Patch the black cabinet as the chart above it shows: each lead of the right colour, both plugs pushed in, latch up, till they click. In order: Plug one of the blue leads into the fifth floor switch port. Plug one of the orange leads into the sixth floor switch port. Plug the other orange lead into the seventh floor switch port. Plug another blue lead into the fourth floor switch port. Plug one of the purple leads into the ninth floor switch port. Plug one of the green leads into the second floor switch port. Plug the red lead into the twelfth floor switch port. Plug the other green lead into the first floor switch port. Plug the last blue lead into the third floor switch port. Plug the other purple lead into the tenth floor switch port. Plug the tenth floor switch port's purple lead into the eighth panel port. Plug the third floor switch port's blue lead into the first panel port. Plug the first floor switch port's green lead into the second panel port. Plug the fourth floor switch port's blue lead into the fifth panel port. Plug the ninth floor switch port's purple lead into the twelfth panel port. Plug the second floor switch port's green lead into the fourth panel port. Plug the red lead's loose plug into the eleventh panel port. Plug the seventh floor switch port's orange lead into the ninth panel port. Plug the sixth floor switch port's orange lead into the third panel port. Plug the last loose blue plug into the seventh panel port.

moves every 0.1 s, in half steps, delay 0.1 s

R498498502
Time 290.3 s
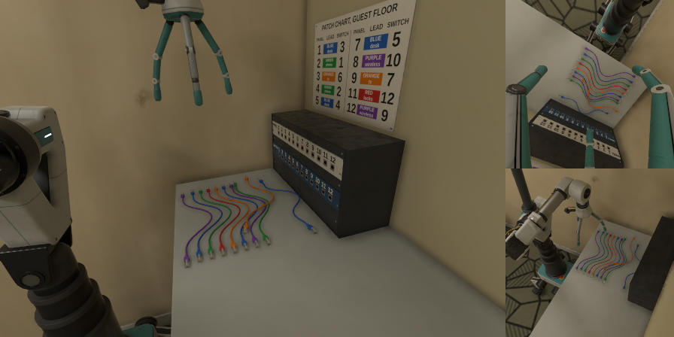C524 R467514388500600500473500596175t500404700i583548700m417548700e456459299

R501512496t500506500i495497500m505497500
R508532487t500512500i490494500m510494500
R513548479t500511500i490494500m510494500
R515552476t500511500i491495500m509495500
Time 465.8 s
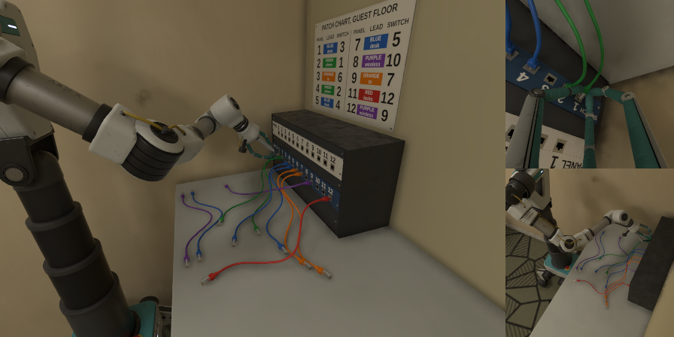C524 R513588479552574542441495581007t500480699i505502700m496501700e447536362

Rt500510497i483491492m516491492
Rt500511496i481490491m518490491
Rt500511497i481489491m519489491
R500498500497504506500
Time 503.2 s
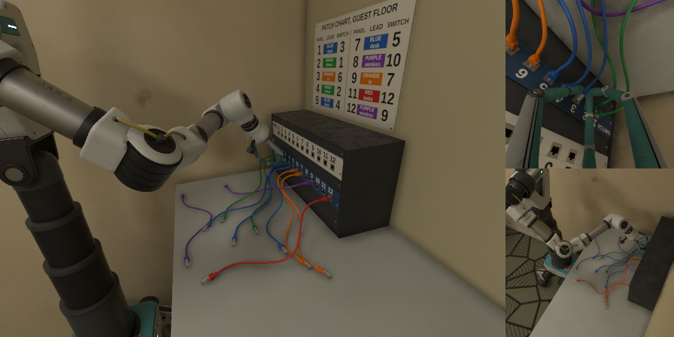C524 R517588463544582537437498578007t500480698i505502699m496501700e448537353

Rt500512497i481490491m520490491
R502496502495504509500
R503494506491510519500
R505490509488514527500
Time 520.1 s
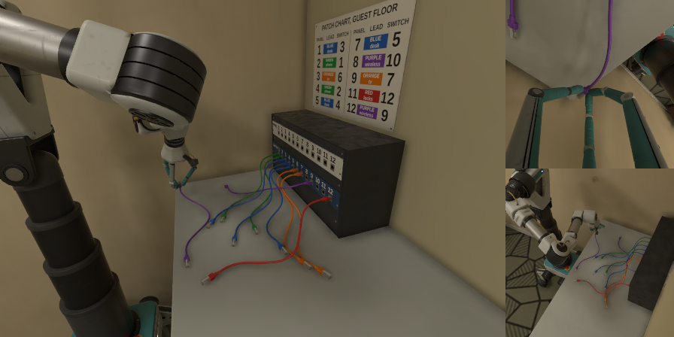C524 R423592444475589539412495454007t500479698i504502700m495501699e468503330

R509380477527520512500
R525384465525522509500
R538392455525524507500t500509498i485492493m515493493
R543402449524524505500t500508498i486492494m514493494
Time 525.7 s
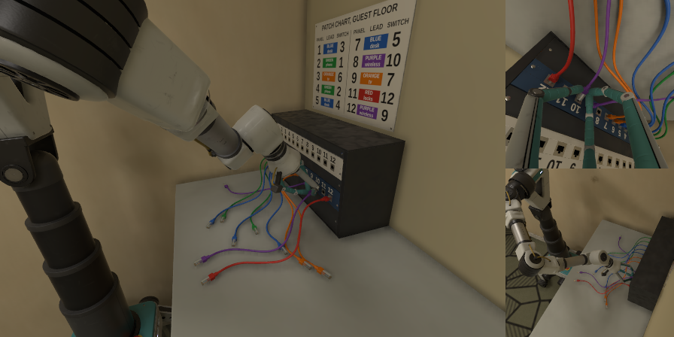C524 R534588406546579542440492580007t500479698i505501700m496501699e466487304

R507488511488520529500t500509498i484492493m514493494
R505486511490522529500t500510498i482491492m516492493e523460555
R504486513493522525500t500511497i480490491m517491492e516474546
R504486515496524518500t500512497i479489490m517490492e510488534
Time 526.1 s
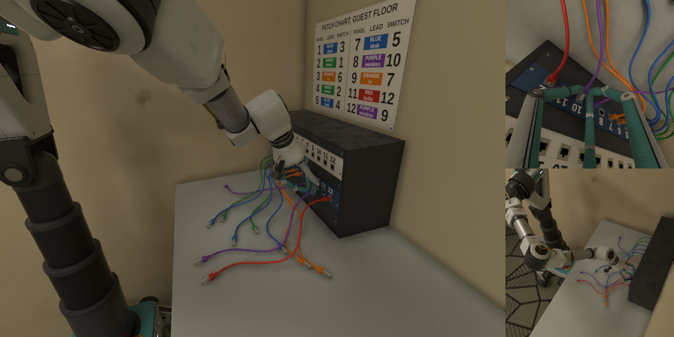C524 R535587406536588532452489587006t500480698i505501700m498501699e470479313

R504486513499524510500
R502486512499518504500
R505488511498512500500t500512496
R505492511499508496500i479490490
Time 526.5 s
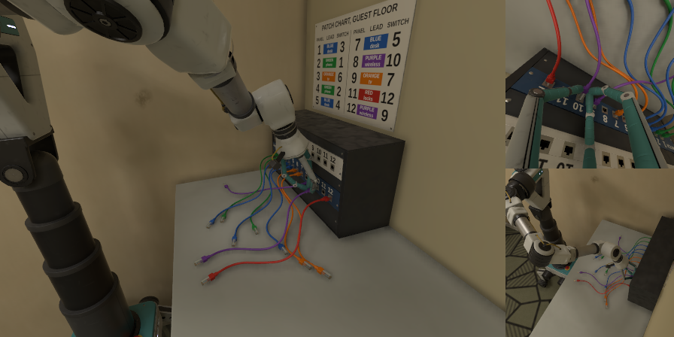C524 R535586407534590527463487592006t500480699i505501700m498501699e470479316

R505494509501506494500
R507494507501506492500
R507492505501506492500
hold
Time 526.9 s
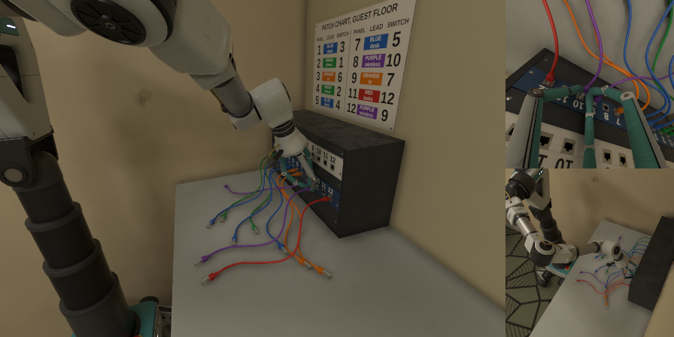C524 R536585408537589525467488594006t500480698i505501700m498501699e471480317

hold
hold
hold
hold
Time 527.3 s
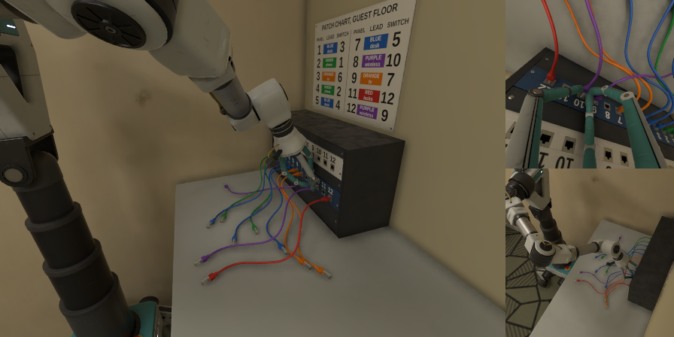C524 R536585408539589524468488594006t500480698i505501700m498501699e471480317

Rt500494500i500502500m497503501
Rt500495500
R503496504t500495499
Rt500496500i499501499m498502500
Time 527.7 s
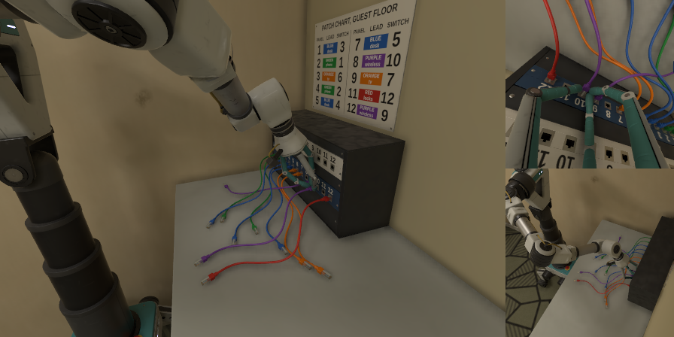C524 R537584408539589524468488594011t500476698i507502700m496502699e471480317

Rt500498500m496502500
Rm495503500
Rm494503501
Rm493503502
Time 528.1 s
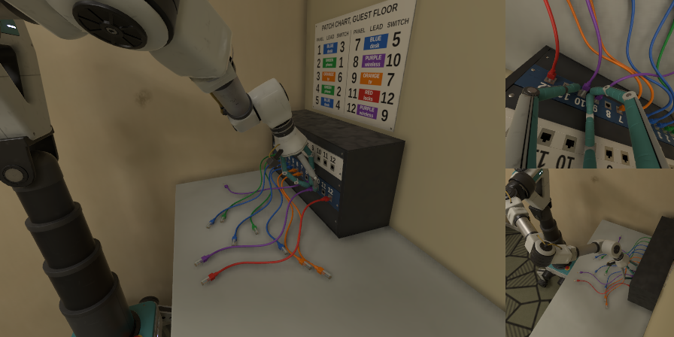C524 R537585409540589524468488594014t500472698i507503700m496503698e471480317

Rm492503503
Rm492502503
hold
Rm493501502
hold
Rm493500502
R496498501498498500500t500501502i495498500m503498500
R486502498492492501500
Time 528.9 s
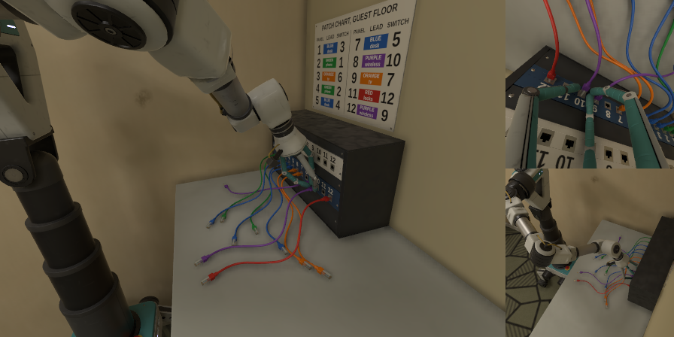C524 R536585409540588524468488594015t500472698i507503700m495503700e471480317

R477506493484486500500t500503501
R467508490480482499500t500505500i497499499
R469506488482484498500t500505500
Rt500505500
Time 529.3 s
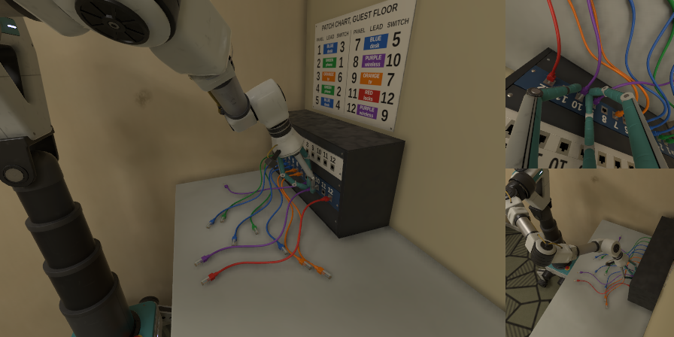C524 R534586407538590521462495592011t500476700i505502701m495502701e471479318

R489500494494496499500t500505500
R496498499t500505500
Rt500505500
R498498502t500505500
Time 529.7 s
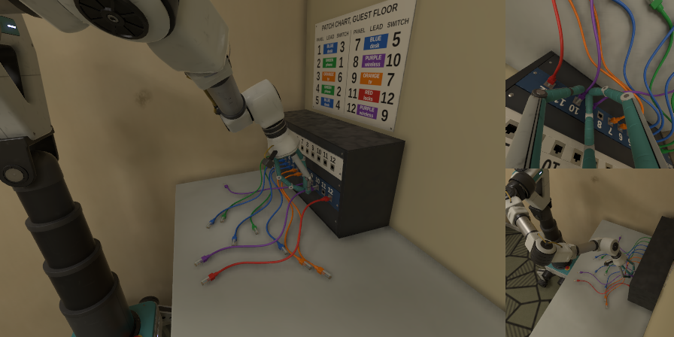C524 R531586406538591518458500591006t500483700i505502701m495502701e471478318

R498498500t500501500i496498499m505499499
Rt500507497i489494495m512495495
R500498500t500520492i474485486m526486486
Rt500521492i472485485m527485485
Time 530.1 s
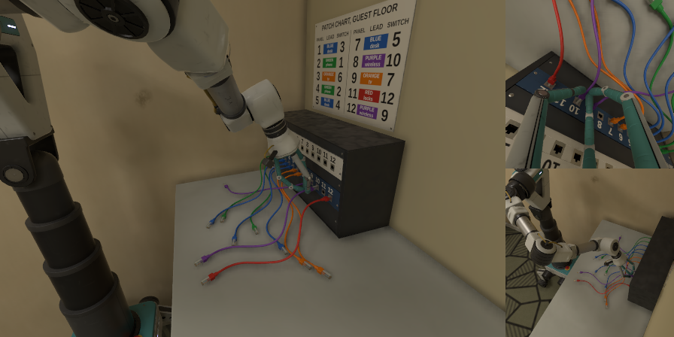C524 R531586406538591518458500591002t500486699i504501700m496501700e471478318

R502496502t500519493i474486487m526486487
R505492507t500521492i471485485m528485485
R509492509t500525490i466483481m533482481
R513492510t500529487i462480477m537479477
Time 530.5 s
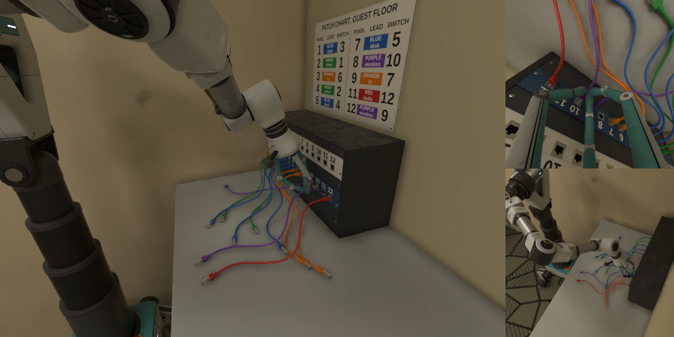C524 R532586406538591518458500591001t500487699i504500700m497501700e471478319

R515492510t500533485i458478473m541477473
R517492510
R521492511t500527489i464481479m535480479
R523492509t500522492i470484484m529484484
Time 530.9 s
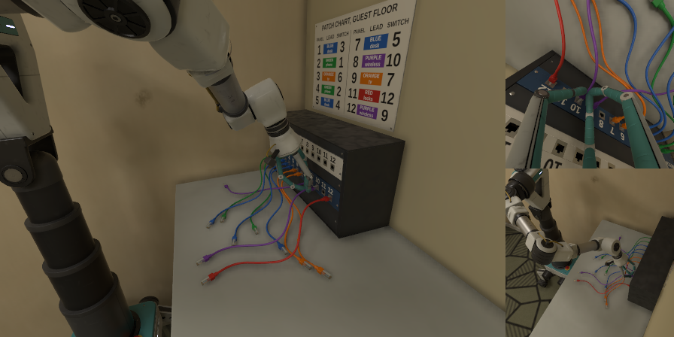C524 R533586406537591517458500591000t500487698i504500699m498501699e471478320

R527492510t500517494i476488488m522488488
R531492510t500512496i481491492m517490492
R531492512t500511497i481492492m514491493
Rt500505499i484495495m506494497
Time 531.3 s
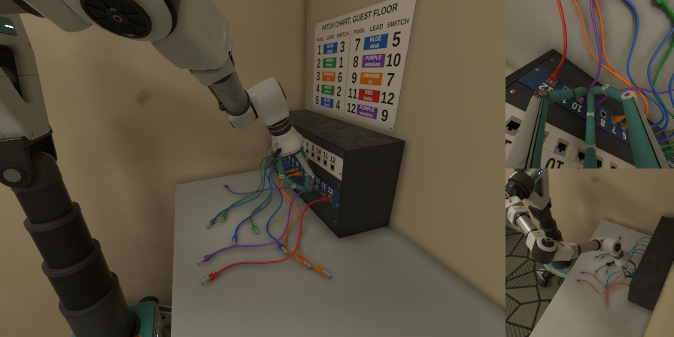C524 R534586406537591517458500591003t500488698i508501701m501502698e472478321

R521494511
R515496508
R507496507
R503496506
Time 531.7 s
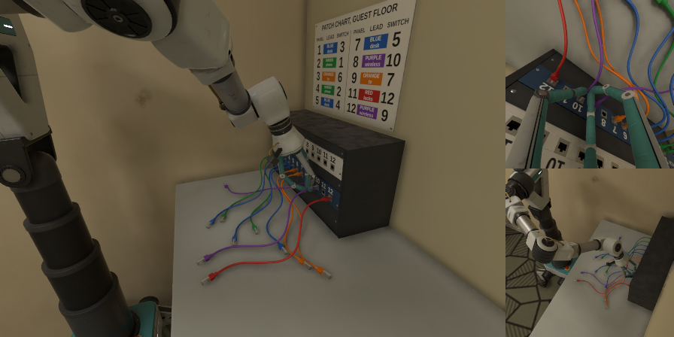C524 R534586406537591517459500591003t500488698i509501701m501502698e472478321

R499498504
R497498504
R497498504
hold
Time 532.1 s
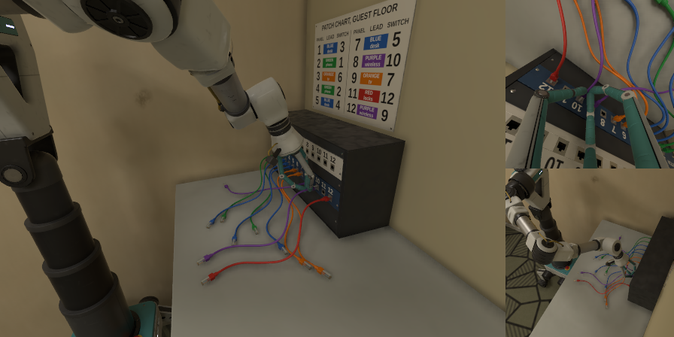C524 R534586406538591517458500591002t500487698i508501701m500502699e471478320

hold
hold
Rt500487500i498502499m495502501
Rt500489499
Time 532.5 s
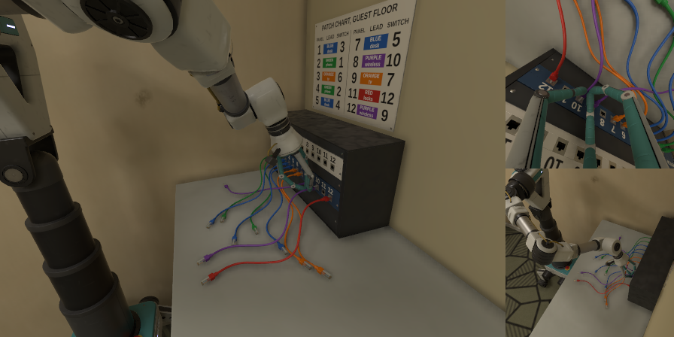C524 R533586407538591518458500591005t500484698i507501701m498502699e471478320

Rt500489498
Rt500492500m498500500
Rt500496502
hold
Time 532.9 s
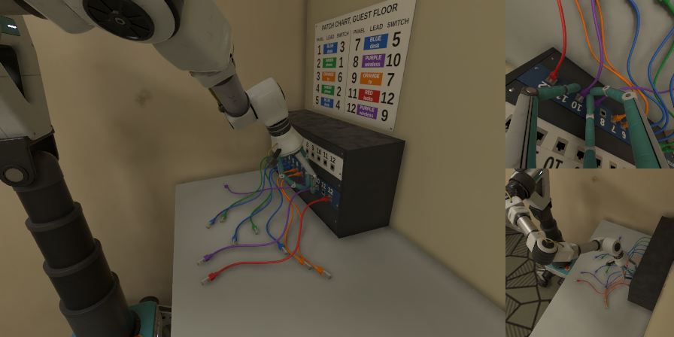C524 R534586407538591518458500591016t500471699i506503700m494504700e471478320

Rm500499500
Rm500498499
Rm501497499
hold
hold
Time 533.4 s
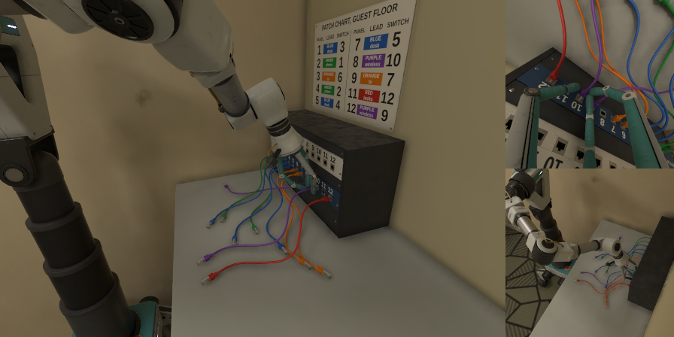C524 R534586407538591518458500591015t500471699i506503700m494503699e471478320

R494498501t500504500i496498499m500501500
R492500501e500498500
R490502501t500504500e500498500
R492502499t500504500
Rt500504500
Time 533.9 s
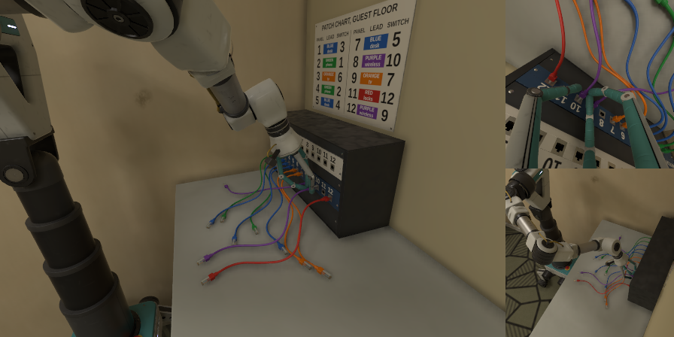C524 R533586407538591518458500591011t500477699i504502700m493504699e471478320

Rt500504500
R496498501t500504500
R496498501t500504500
Rt500504500
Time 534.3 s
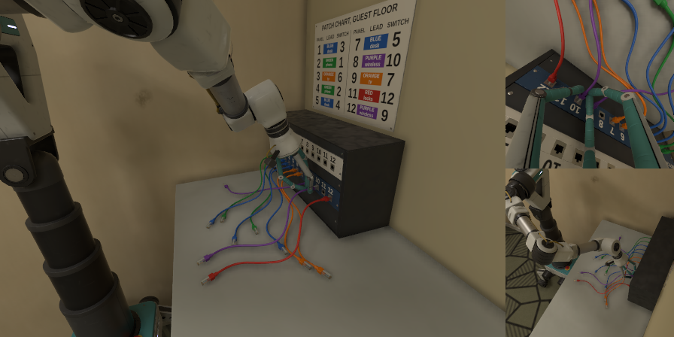C524 R533587406538591518458500591008t500482699i504502700m493504699e471478319

Rt500504500
R498498500t500500501i496498500
Rt500499500i495498500
R500496500t500502499i498499499
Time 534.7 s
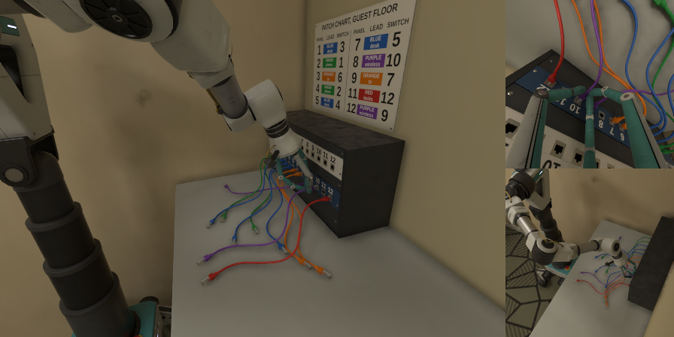C524 R533587406538591518458500591006t500483700i503501701m493504700e471478319

Rt500514495i484491492m516491493
R502494502t500521493i476486486m525486488
R503490504t500521492i474485485m525485487
R507490507t500524490i469483482m529483484
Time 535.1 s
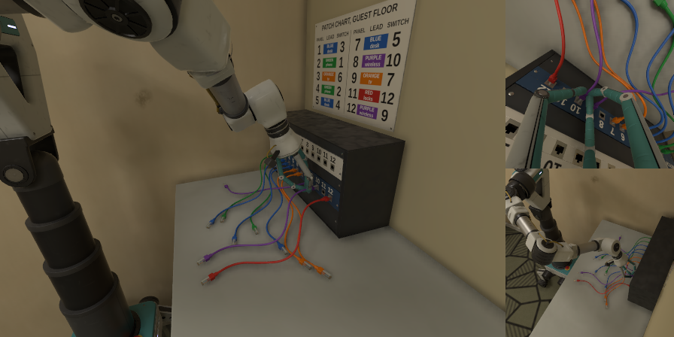C524 R533586406538591518458500591001t500487699i503501699m496502699e471478319

R511490508t500528488i465481478m533481480
R515492508t500531486i461478474m537479476
R517492508t500535484i457476470m541476473
R521490509t500538481i453473465m544474468
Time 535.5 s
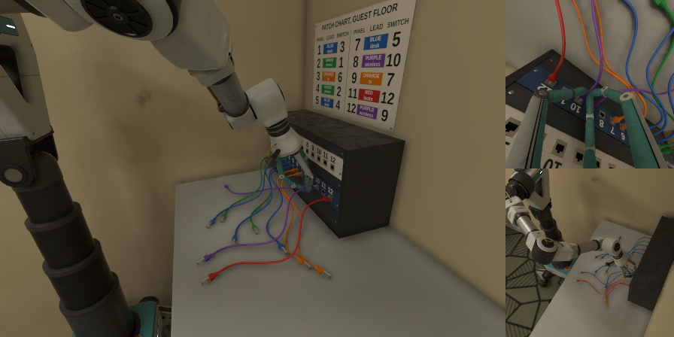C524 R533586406537591518458500591000t500488698i503501699m497502698e471478321

R523490509m544474469
R527490510
R529488510
hold
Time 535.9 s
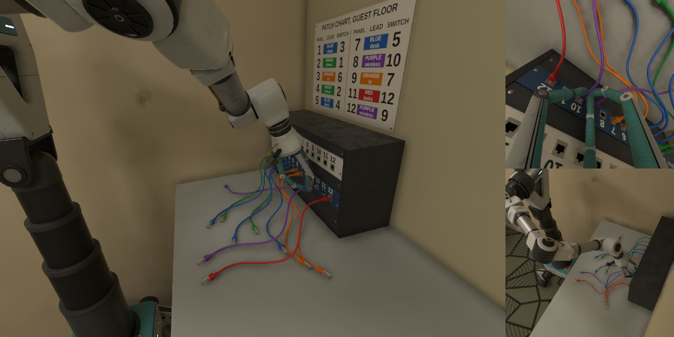C524 R534587407537591517458500591000t500489697i503502699m498504697e472478322

R525488509
R517488510t500535484
R507488511t500534484
R497488508i451474465
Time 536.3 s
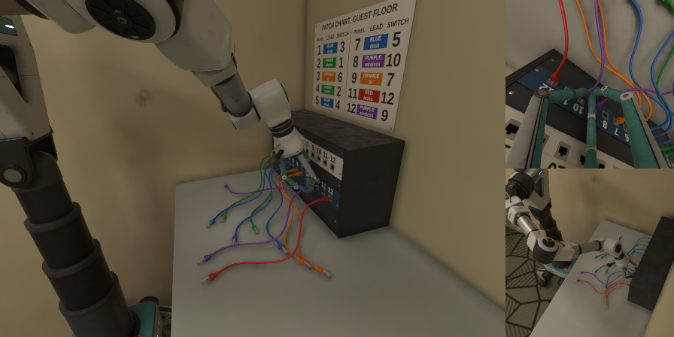C524 R535587406537591517459500591000t500490696i504500700m500505697e472478322

R493488507
R491488507
R491488507
R491488507
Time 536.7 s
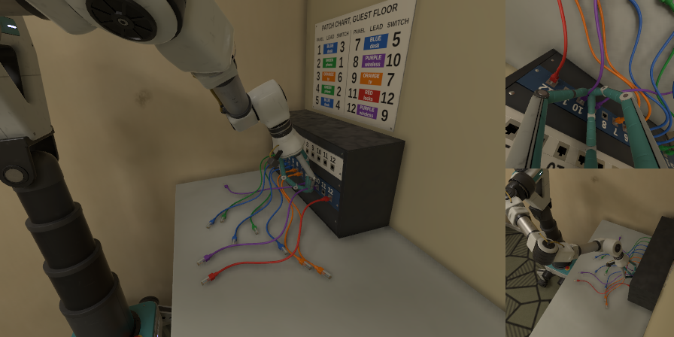C524 R535587406538591517459500591000t500490696i504500700m500504697e471478320

hold
hold
Rt500506497i480491490m510490496
Rt500488499i502504500m495499503
Rt500490498
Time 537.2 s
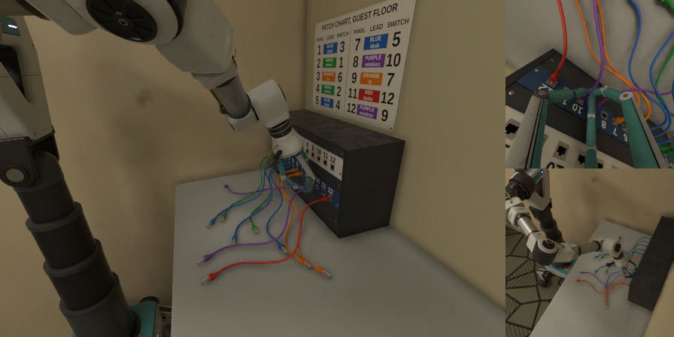C524 R534587407538591518458500591001t500487697i504499700m498504698e471478320

Rt500489498
Rt500490502
Rt500494504
hold
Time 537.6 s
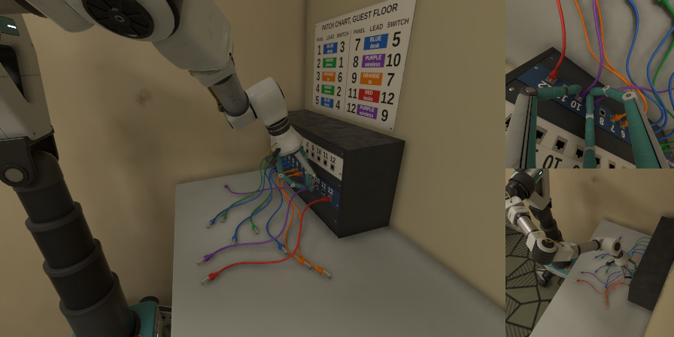C524 R534586407538591518458500591015t500472696i506503700m494503700e471478320

Rt500500502
hold
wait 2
R496498501t500504501i496498500m504498500
R494498503
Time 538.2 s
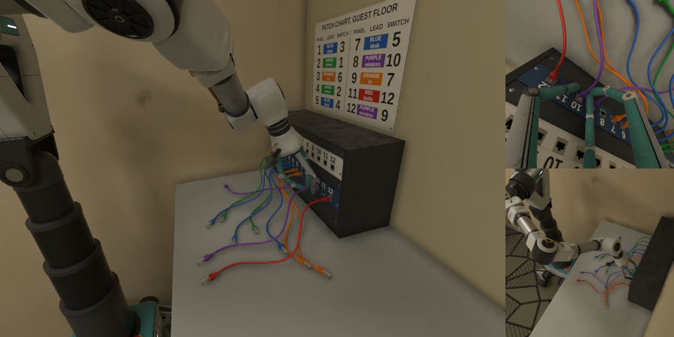C524 R534586407538591518458500591014t500472700i506503700m495503700e471478320

Rt500505500
Rt500507499m503499499
R496498501
Rt500505500
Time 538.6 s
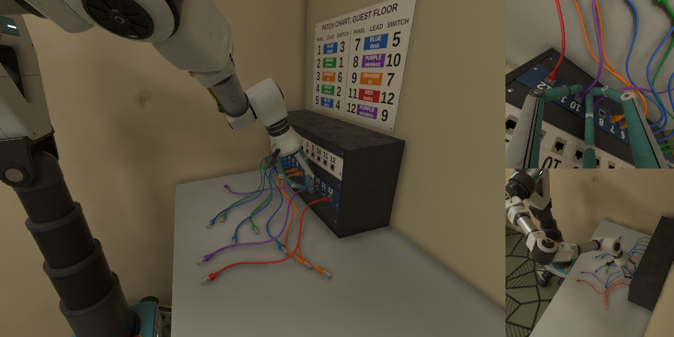C524 R533586407538591518458500591008t500480699i505502701m495502701e471478320

Rt500504500
Rt500504500
Rt500501499i496499498m504498498
R498498500t500510496i483491492m517491492
Rt500520492i472485485m528484485
R498496500t500518494i474487487m526486487
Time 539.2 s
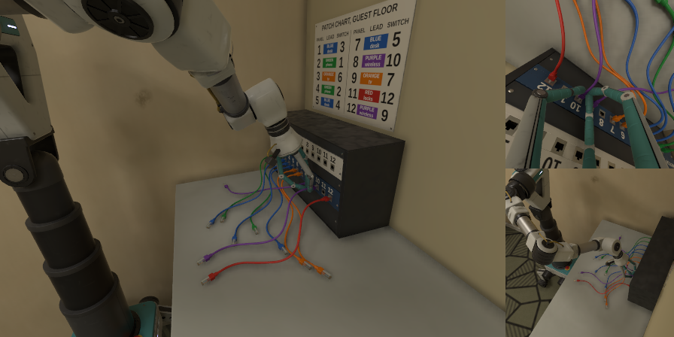C524 R533586407538591518458500591003t500485698i504500699m496501700e471478320

R498496500t500518494i474488487m526486486
R500496502t500522491i469485483m531484482
R502496502t500526489i465482479m535481478
R504494503t500527489i463482478m537480477
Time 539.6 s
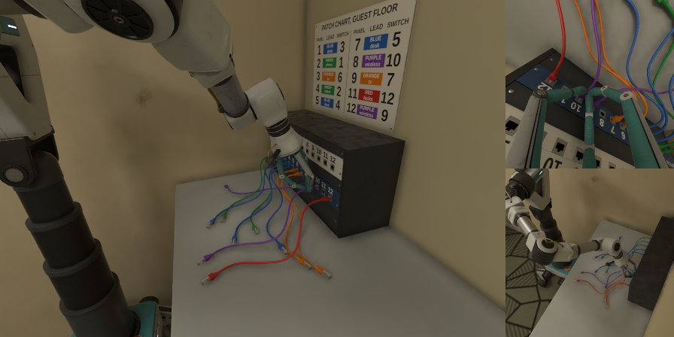C524 R534586407538591518458500591002t500486698i504499699m497500699e471478320

R508492503t500530487i459479475m541478474
R511492506t500534484i455477470m545475469
R517492506t500537482i452475466m548473465
R521492509
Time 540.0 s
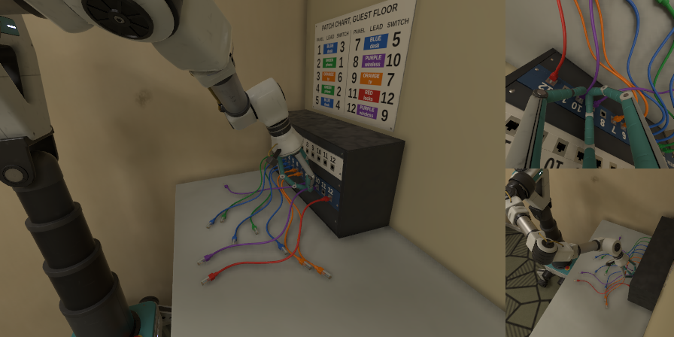C524 R534586407538591518458500591001t500486698i504499699m498501699e471478321

R523492509
R525492509
hold
hold
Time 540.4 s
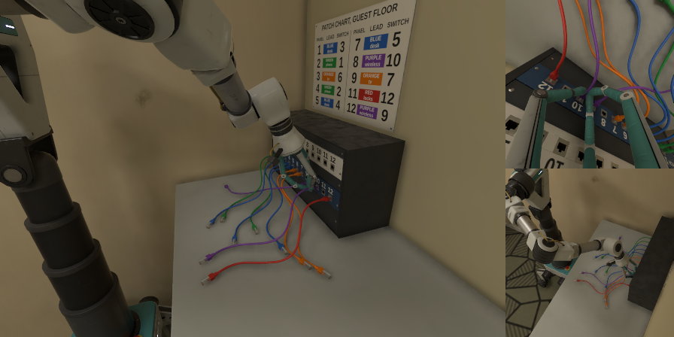C524 R535586407537591517458500591000t500487697i504500698m498501699e472478322

R516492504e500492500
R508492503
R502494502
R496494501
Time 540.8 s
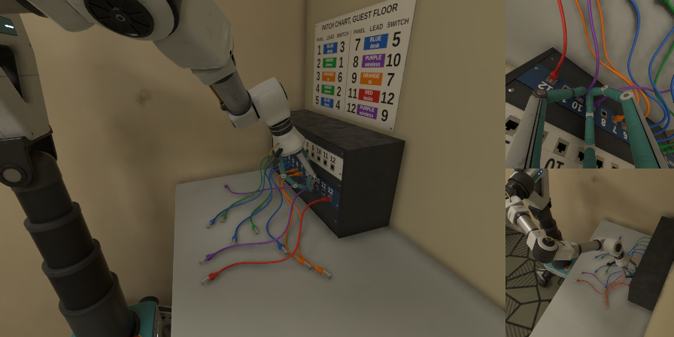C524 R535586407537591517458500591000t500487697i504499699m498501699e472477322

R494494499
R494494499
hold
R494496501
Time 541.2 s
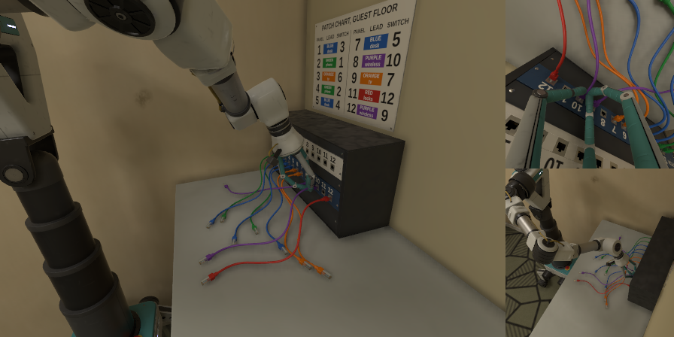C524 R534586407538591518458500591000t500486698i504499699m498501699e472477320

hold
hold
R496496501t500506497i480492491m519490490
Rt500487500i502504501m497503500
Rt500488499m497503500
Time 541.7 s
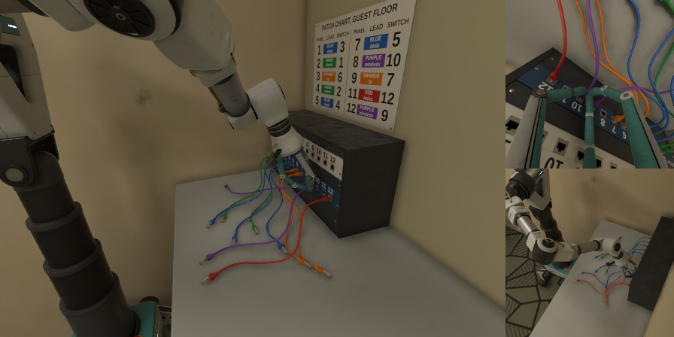C524 R534586407538591518458500591003t500484698i504499699m497500699e471477320

Rt500487499
Rt500494501
Rt500498502
Rt500501502
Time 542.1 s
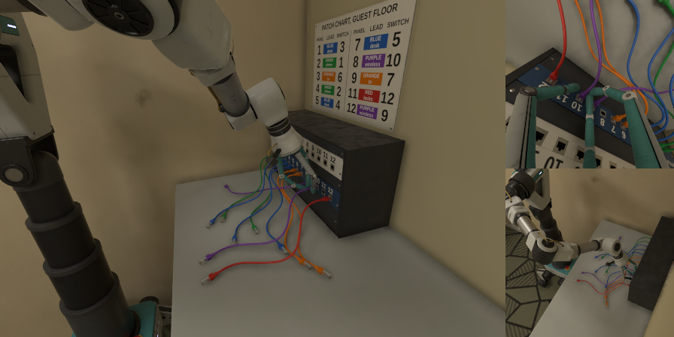C524 R534586407538591518458500591016t500470698i506503700m494503700e471477320

hold
hold
Rt500500501
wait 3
R484478500
R468462498
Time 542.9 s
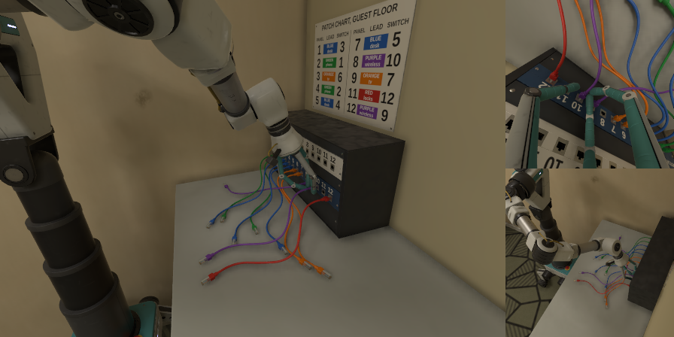C524 R534586407538591518458500591016t500471700i506503700m494503700e471477320

R453450492500510500500
R444456485500520500500
R444474481500534502500
R450490479499542504500
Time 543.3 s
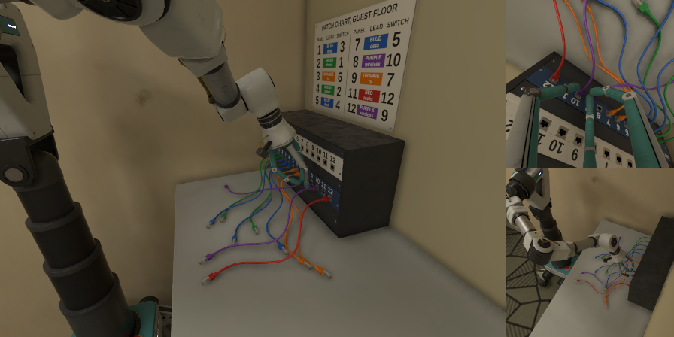C524 R526579405539591515464500593016t500471700i506503700m494503700e470474315

R456502478499546504500e501504504
R458506478499546504500
R458506478499546504500
R459506476499548504500
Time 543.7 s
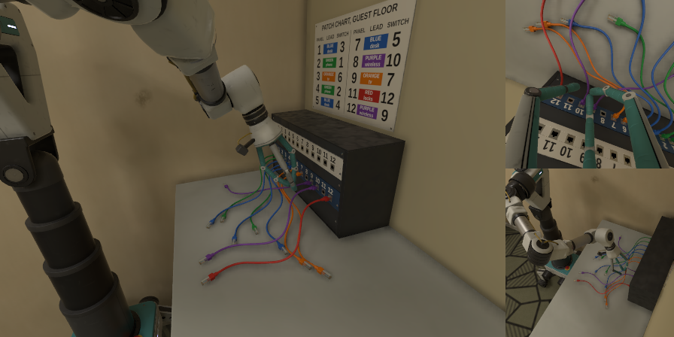C524 R519579400540592505490499599016t500471700i506503700m494503700e470475316

R457508476501548504500
R459508476501548504500
R459506476501546504500
R461506477501546504500e501508506
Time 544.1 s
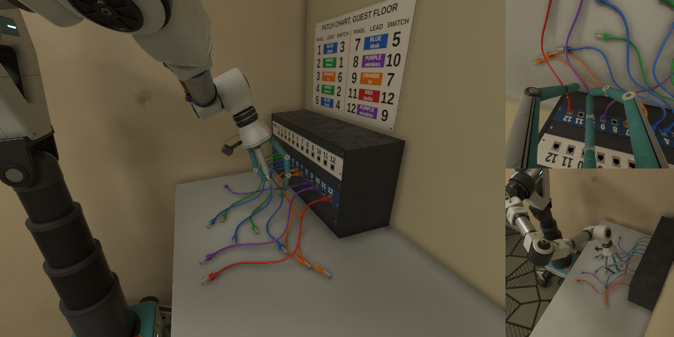C524 R513581395538592495518498598016t500471700i506503700m494503700e470477316

R459508476501548504500
R461508477502548502500
R461508477502548502500
R461506477502546502500
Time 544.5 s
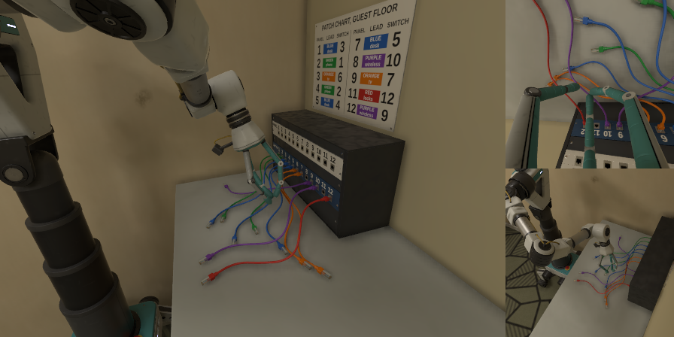C524 R506582390533593486545498589016t500471700i506503700m494503700e470479317

R461506475502546502500
R461506475502546502500
R461506475502548502500e497510492
R461508475504548503500e497508492
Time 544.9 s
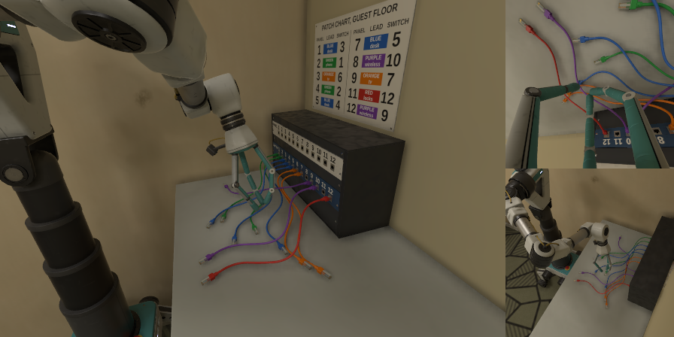C524 R499584385527594479567497574016t500471700i506503700m494503700e470482316

R461508473504548503500e496510487
R461508473504546503500
R461506473502546502500
R461506473504546501500
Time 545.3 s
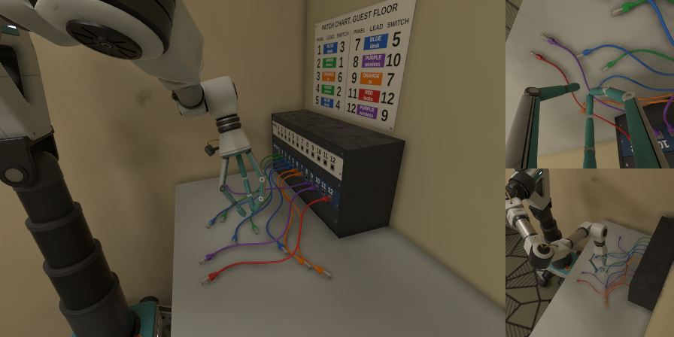C524 R492586380519595475585497552016t500471700i506503700m494503700e469484313

R461506473504548501500
R459508470504548501500
R461508473504548501500
R461506473502548500500
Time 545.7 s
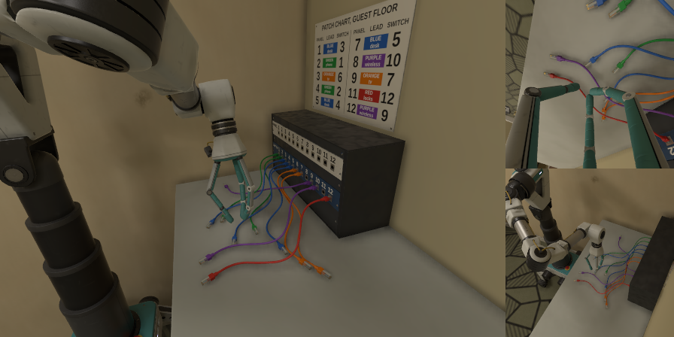C524 R486587375511596473596496526016t500471700i506503700m494503700e467486309

R461506473502546500500e488506470
R461506473502546498500
R461508471504546499500
R459508470504548499500
